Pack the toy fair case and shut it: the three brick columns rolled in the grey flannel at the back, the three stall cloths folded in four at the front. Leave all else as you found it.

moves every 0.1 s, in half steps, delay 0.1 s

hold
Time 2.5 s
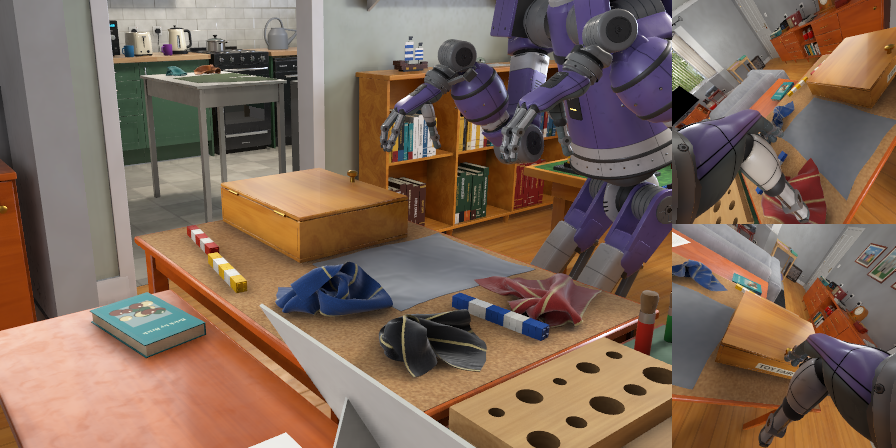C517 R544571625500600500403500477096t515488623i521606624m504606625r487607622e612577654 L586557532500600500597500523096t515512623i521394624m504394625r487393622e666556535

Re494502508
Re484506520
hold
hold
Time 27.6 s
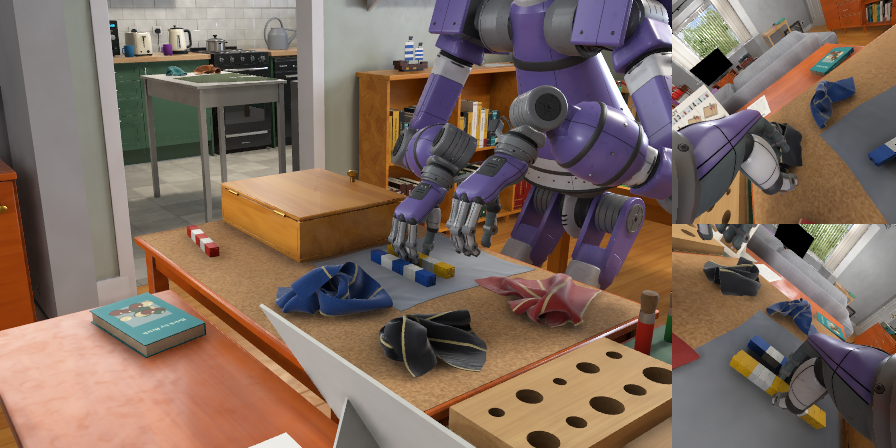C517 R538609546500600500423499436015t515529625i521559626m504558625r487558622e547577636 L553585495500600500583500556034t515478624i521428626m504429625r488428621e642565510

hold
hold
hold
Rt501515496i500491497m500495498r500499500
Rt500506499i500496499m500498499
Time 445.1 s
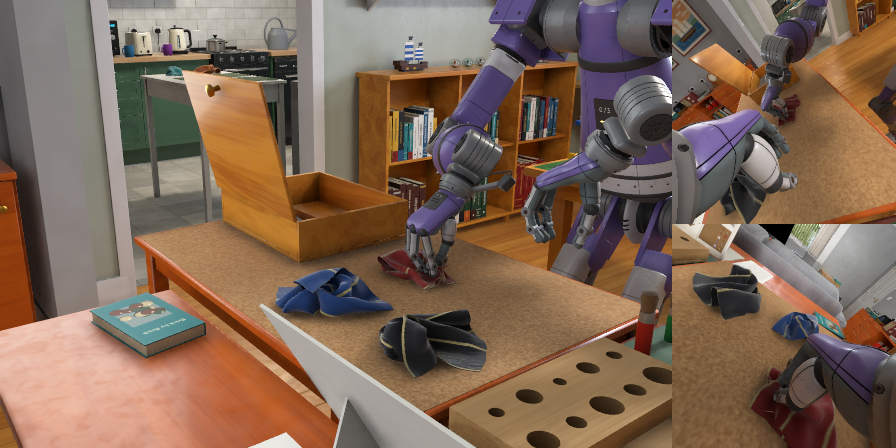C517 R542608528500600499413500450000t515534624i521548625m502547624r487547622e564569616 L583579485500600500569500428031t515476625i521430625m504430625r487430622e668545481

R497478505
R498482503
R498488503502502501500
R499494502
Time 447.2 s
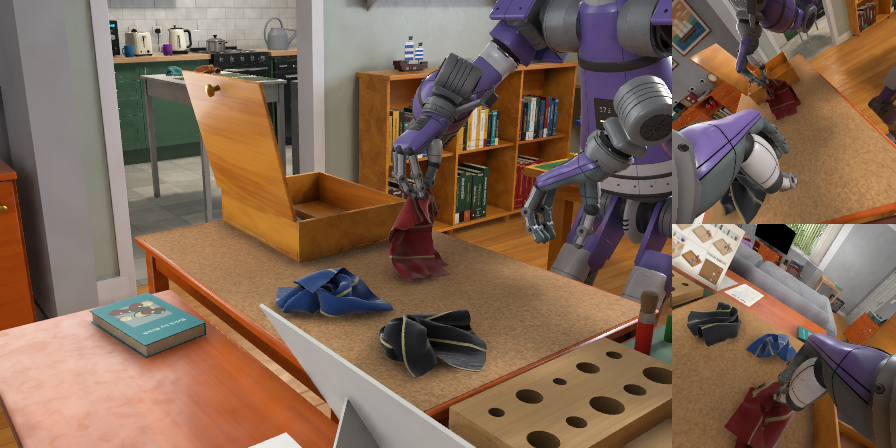C517 R537573539505600492416500446000t515534624i521548625m503546624r487547622e554561623 L583579485500600500569500428031t515476625i521430625m504430625r487430622e668545481

R497448512489498491500
R497448512490500493500
R498446513490500493500
R499446512488498492500e483484503
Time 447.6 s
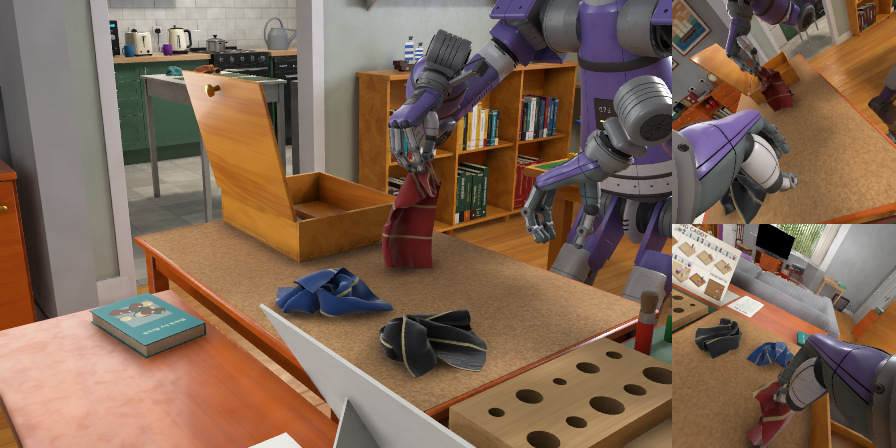C517 R536562541511598484416500445000t515534624i521548625m503546624r487547622e552559624 L583579485500600500569500428031t515476625i521430625m504430625r487430622e668545481

R497446512488498492500
R497448512488498492500
R496456509490498493500
R498470506e486484507
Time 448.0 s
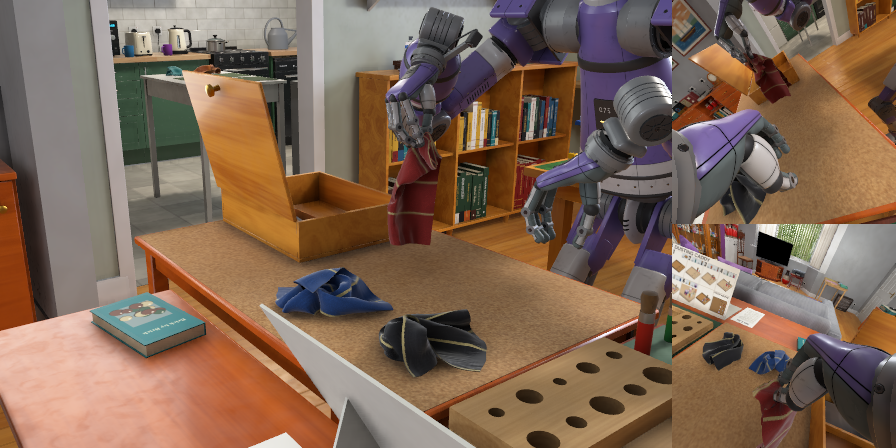C517 R536551543516596476417500444000t515534624i521548625m503546624r487547622e549556624 L583579485500600500569500428031t515476625i521430625m504430625r487430622e668545481

R499484504497500498500e487486508
R499494502e495494504
hold
hold
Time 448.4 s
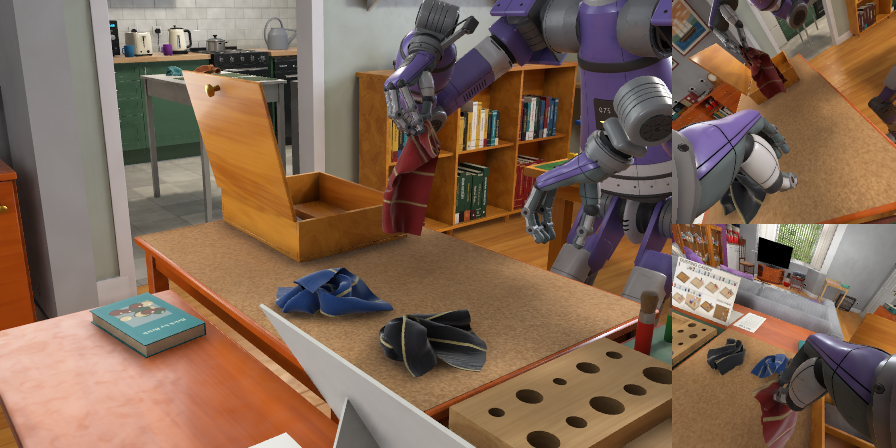C517 R536548544518595474417500444000t515534624i521548625m503546624r487547622e547554625 L584579485500600500569500428031t515476625i521430625m504430625r487430622e668545481

hold
hold
hold
hold
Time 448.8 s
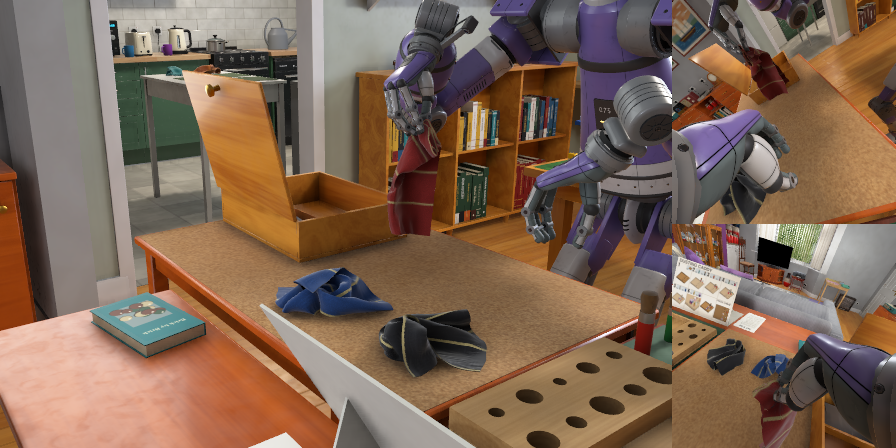C517 R536548544518595474417500444000t515534624i521548625m503546624r487547622e547554625 L583579485500600500569500428031t515476625i521430625m504430625r487430622e668545481

hold
hold
hold
hold
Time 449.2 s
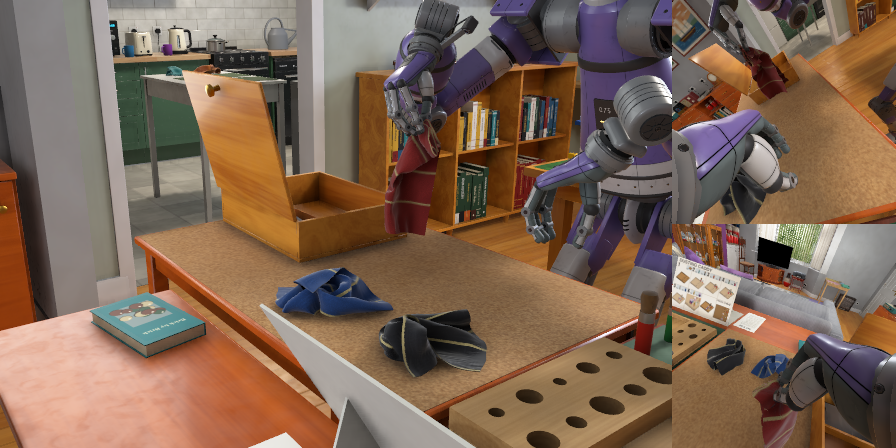C517 R536548544518595474417500444000t515534624i521548625m503546624r487547622e547554625 L584579485500600500569500428031t515476625i521430625m504430625r487430622e668545481

hold
hold
hold
hold
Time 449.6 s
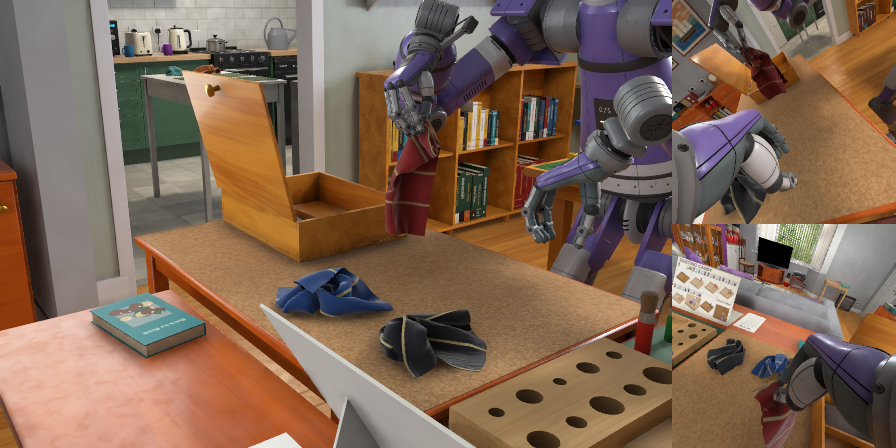C517 R536548544518595474417500444000t515534624i521548625m503546624r487547622e547554625 L584579485500600500569500428031t515476625i521430625m504430625r487430622e668545481

R507502490
R513504480
R521506468
R527506463
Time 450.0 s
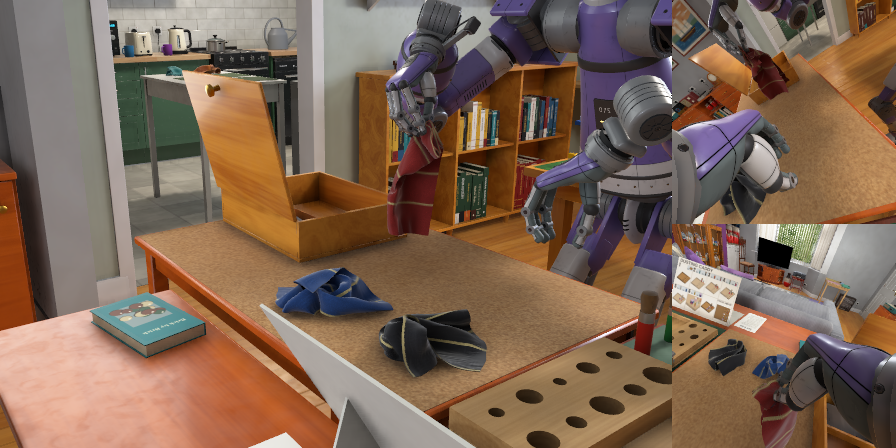C517 R538549541518595474417500444000t515534624i521548625m503546624r487547622e548555622 L583579485500600500569500428031t515476625i521430625m504430625r487430622e668545481

R530506458
R529508457
R529508457
R530508455
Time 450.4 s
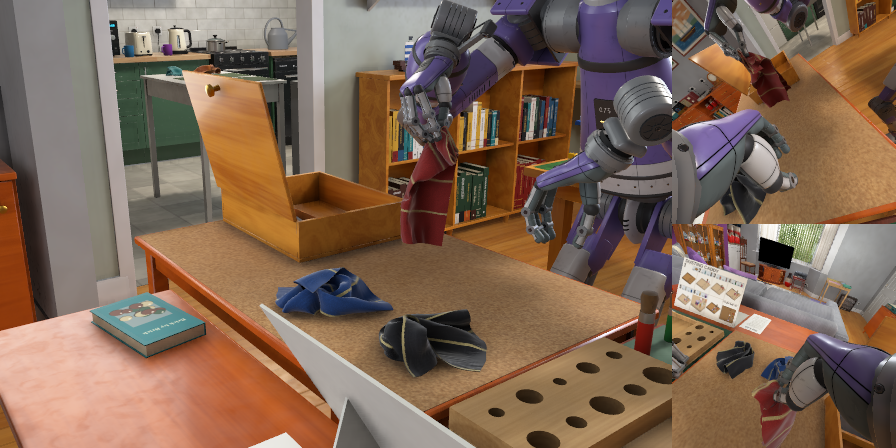C517 R544550533518595475417500444000t515534624i521548625m503546624r487547622e550555614 L584579485500600500569499428031t515476625i521430625m504430625r487430622e667545481

R530508458
R529508457
R529508457e501488469
R529508459e492478476
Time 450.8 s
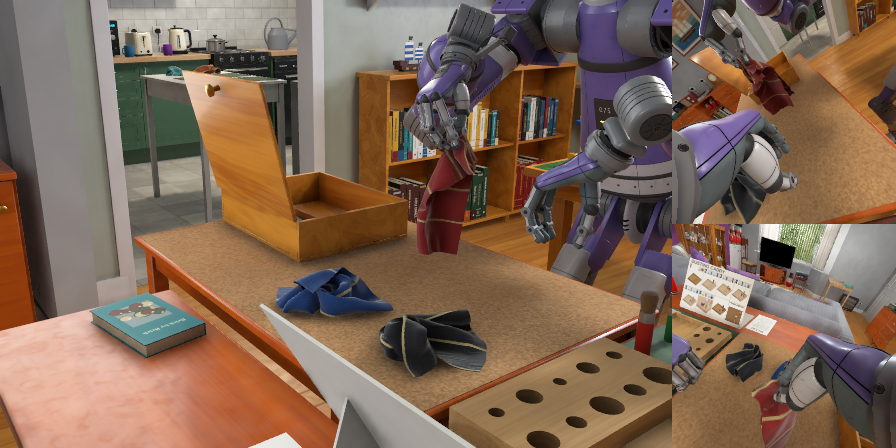C517 R550552524518595474417500444000t515534624i521548625m503546624r487547622e552555606 L584579485500600500569499428031t515476625i521430625m504430625r487430622e667545481

R523512469502502501500e491480484
R513518480503500502500e493488493
R502524497504500505500e487490508
R492532512507500504500e488498521
